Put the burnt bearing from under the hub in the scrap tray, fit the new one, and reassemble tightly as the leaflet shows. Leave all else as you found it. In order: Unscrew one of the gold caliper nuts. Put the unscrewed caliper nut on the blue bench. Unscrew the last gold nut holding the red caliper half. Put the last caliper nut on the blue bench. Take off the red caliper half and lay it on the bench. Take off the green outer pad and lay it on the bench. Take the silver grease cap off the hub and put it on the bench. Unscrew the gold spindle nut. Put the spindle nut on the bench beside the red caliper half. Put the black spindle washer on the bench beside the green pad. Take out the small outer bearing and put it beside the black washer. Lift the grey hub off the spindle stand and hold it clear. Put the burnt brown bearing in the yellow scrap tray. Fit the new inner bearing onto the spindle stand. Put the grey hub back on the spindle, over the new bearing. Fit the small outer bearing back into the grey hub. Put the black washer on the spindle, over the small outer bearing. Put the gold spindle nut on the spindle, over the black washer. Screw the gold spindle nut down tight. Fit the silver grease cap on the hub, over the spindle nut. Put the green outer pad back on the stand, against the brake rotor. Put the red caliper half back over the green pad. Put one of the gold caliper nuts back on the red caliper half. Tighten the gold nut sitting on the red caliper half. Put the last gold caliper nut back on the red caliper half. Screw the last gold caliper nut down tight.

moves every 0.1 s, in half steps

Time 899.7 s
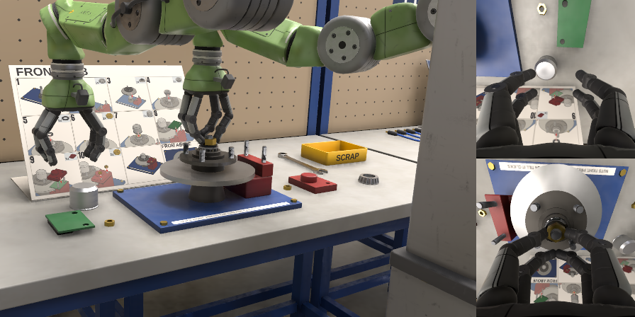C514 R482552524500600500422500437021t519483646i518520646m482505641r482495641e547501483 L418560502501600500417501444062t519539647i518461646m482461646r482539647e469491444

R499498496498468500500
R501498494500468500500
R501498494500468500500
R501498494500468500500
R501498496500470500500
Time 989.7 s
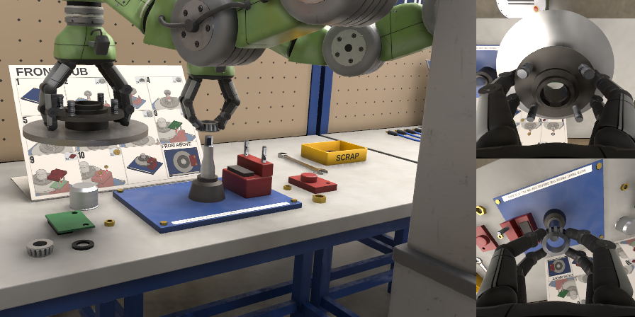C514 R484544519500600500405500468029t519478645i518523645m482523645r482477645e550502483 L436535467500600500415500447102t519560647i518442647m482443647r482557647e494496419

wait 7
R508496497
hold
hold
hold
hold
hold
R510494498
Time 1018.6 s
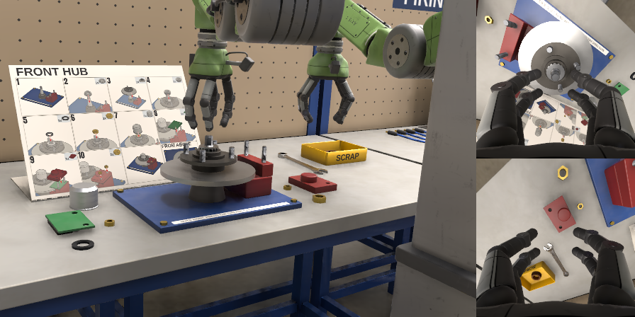C514 R550545562500600501400500494055t519464647i518536647m482536647r482464647e579502493 L484542520499600500455500411045t519530647i518470646m482470647r482530647e501488445

L474472464500508500500
L456492440500514498500
Re498498502 L443504422500518498500e488528449
L436508413498520500500
L433508407498520500500
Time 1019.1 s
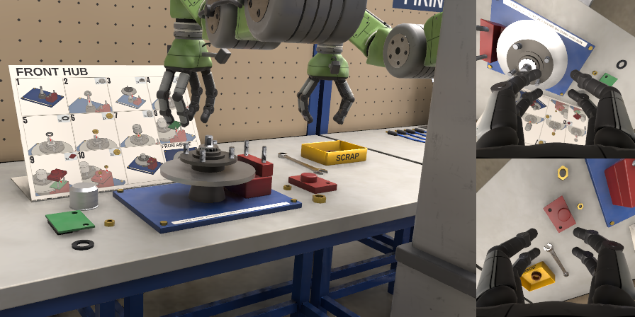C514 R550545562500600501400500494055t519464647i518536647m482536647r482464647e579502493 L472539504500600501444501417045t519530647i518470646m482470647r482530647e500492433

L433508407498520500500
L433510409498522500500
L433508409498522502500
L433508407498520502500
L433510407498520500500
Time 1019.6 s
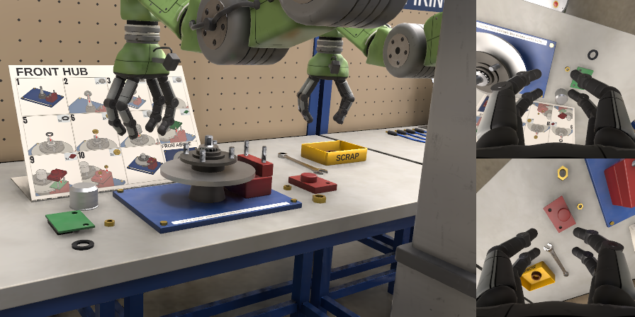C514 R550545562500600501400500494055t519464647i518536647m482536647r482464647e579502493 L454541480500600501429500429045t519530647i518470646m482470647r482530647e499496419

L433514409498522500500
L433518411498522500500
L443538420498518502500
L451564433500514502500
L468584452498510502500
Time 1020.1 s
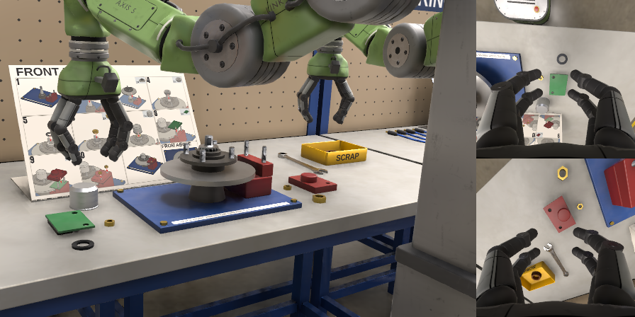C514 R549545562500600501400500494055t519464647i518536647m482536647r482464647e579502493 L438550459500600501418501443045t519530647i518470646m482470647r482530647e499503413

L484596474498506502500
L494592491
L498576498
L500554500
L502536500
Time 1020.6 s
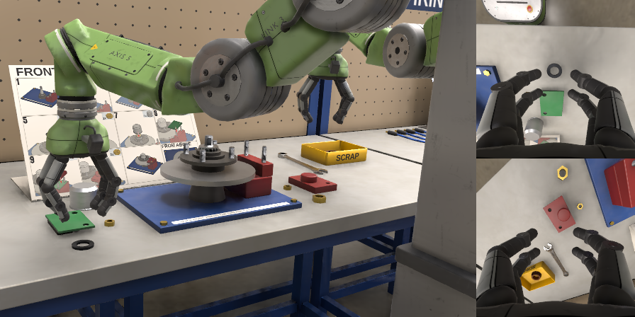C514 R549545562500600501400500494055t519464647i518536647m482536647r482464647e578502493 L436571456500600500417500445045t519530647i518470646m482470647r482530647e500511412

L502518500
L502508498
hold
hold
L502498500
hold
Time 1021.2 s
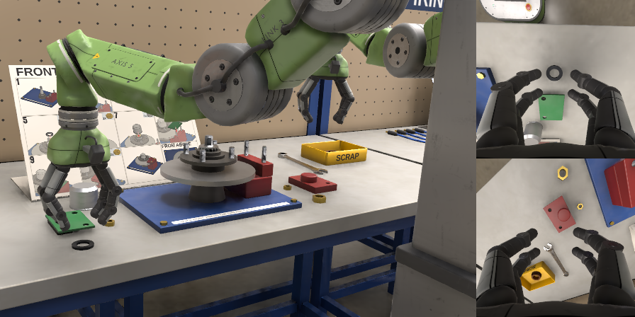C514 R549545562500600501400500494055t519464647i518536647m482536647r482464647e578502493 L436574456500600500417500445045t519530647i518470646m482470647r482530647e500512412

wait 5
L502498500
hold
hold
L502502498t500499500m500501500
L502512500t500495500i500505500m500505500r500495500
L504522499500500498500
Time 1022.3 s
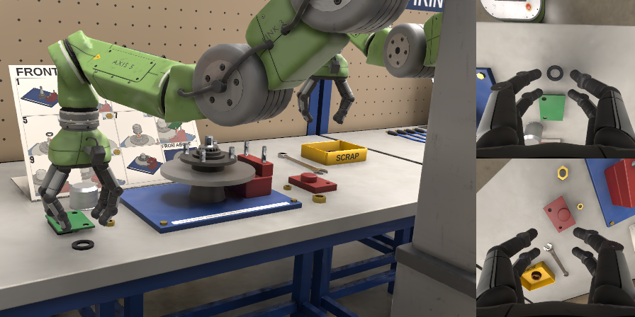C514 R549545562500600501400500494055t519464647i518536647m482536647r482464647e578502493 L436575456500600500417500445043t519529647i518470646m482471647r482529647e500513412

L504534499t500499500i500501500m500501500r500499500
L502540500t500496499i500506499m500507498r500494499
L502534498t500499500i500501500m500501500r500499500
L502520498t500495499i500507498m500508498r500493498
L502508498t500500501i500499501m500498501r500501501
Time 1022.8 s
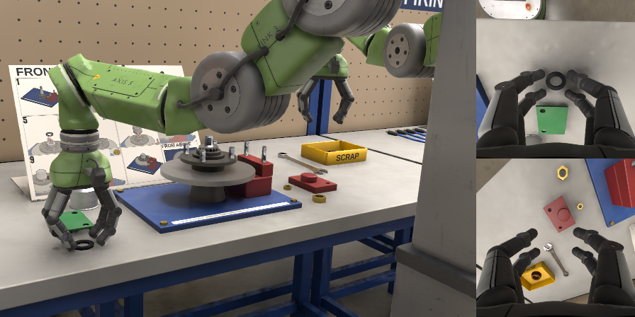C514 R549545562500600501400500494055t519464647i518536647m482536647r482464647e578502493 L437583456501600500417500445032t519524646i518476646m482477646r482524646e500515412

hold
Lr500503501
Lt500501500i500499500
Lt500496500i500503500m500503500r500497500
Lt500491500i500509500m500509500r500491500
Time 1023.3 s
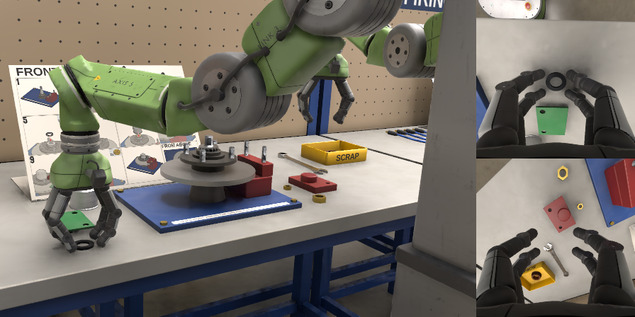C514 R549545562500600501400500494055t519464647i518536647m482536647r482464647e578502493 L437584456500600500417500445031t519523647i518476647m482476647r482523647e500515412

Lt500487500i500512500m500512500r500488500
Lt500494500i500506500m500506500r500494500
Lt500495498i500507498m500507498r500493498
Lt500492497i500512496m500512496r500488496
Lt500490496i500514495m500514495r500486495
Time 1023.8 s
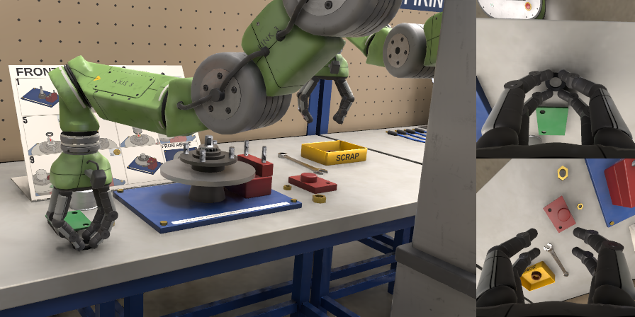C514 R549545562500600501400500494055t519464647i518536647m482536647r482464647e578502493 L437584456500600500417500445005t519509645i518489646m482489645r482512646e500515412

hold
hold
L500486500
L502470500
L503460508
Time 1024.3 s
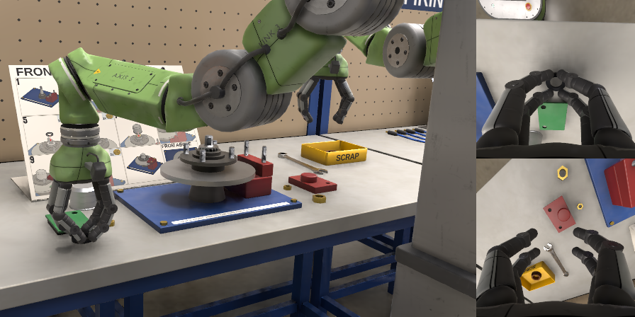C514 R549545562500600501400500494055t519464647i518536647m482536647r482464647e578502493 L437580456500600500417500445004t519509645i518489646m482490646r482512646e500514412

L507456521
L516458548
L523462571
L528462587
L531458594
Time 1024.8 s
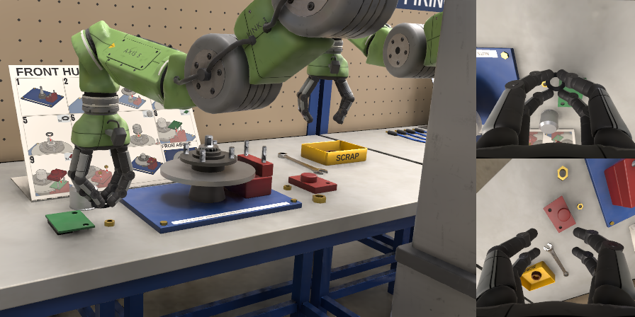C514 R549545562500600501400500494055t519464647i518536647m482536647r482464647e578502493 L442569473500600499417500445004t519509645i518489646m482490646r482512646e497510418

L535456594
L539456591
L544454588
L550450583
L557450578502500500500
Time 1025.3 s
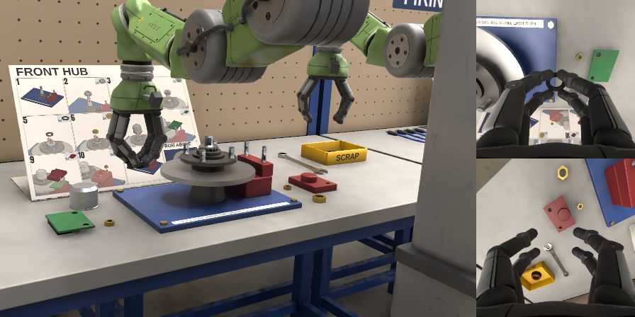C514 R549545562500600501400500494055t519464647i518536647m482536647r482464647e579502493 L453557497500600500417500445004t519509645i518489646m482490646r482512646e493503431

L562450575
L567448566
L574446561
L579448550
L578450542
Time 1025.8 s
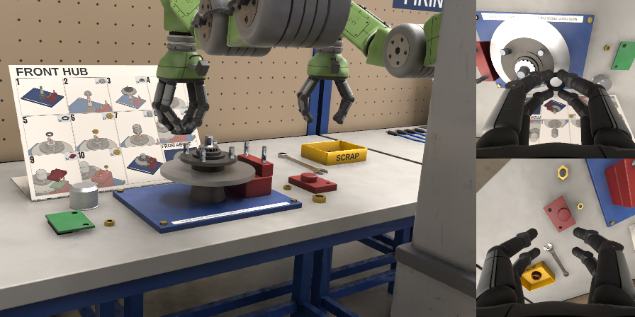C514 R550545562500600501400500494055t519464647i518536647m482536647r482464647e579502493 L472544514500600500417500445004t519509645i518489646m482490646r482512646e497494441

L570458532
L558470523
L541496516
L526516512
L513526504
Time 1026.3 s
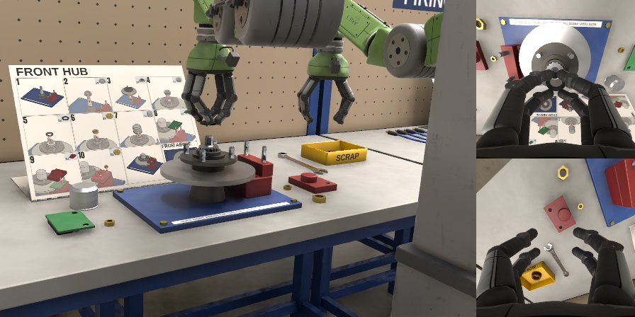C514 R550545562500600501400500494055t519464647i518536647m482536647r482464647e579502493 L484542520500600500417500445004t519509645i518489646m482490645r482512646e501490446

L504522497
L499512496
L499504496
hold
hold
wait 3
